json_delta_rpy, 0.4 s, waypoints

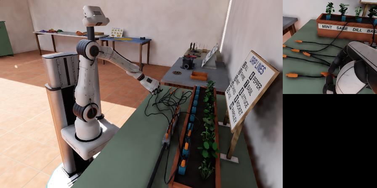R 131 602 842, -11 50 -86, 98 21 0, 0, tips 24 53 154, 26 79 156, 9 64 89, -14 60 80, -31 60 72. Base. Camera 882 -432 1420, -60 68 -43, 74 67 3

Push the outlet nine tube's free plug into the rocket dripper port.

{"arm": {"position": {"x": 9.5, "y": -6.3, "z": 41.6}, "rotation": {"roll": -1.7, "pitch": -0.6, "yaw": 1.0}, "thumb": {"thumb_x": 0.4, "thumb_y": 5.1, "thumb_z": -2.2}, "index": {"index_x": 0.5, "index_y": -4.3, "index_z": -2.3}, "middle": {"middle_x": 0.0, "middle_y": 0.0, "middle_z": -0.1}, "ring": {"ring_x": 0.0, "ring_y": 1.0, "ring_z": -1.0}, "little": {"little_x": 0.7, "little_y": 0.0, "little_z": -0.2}}, "base": {"forward": -0.2, "left": 0.2, "turn_left": 0.0}}
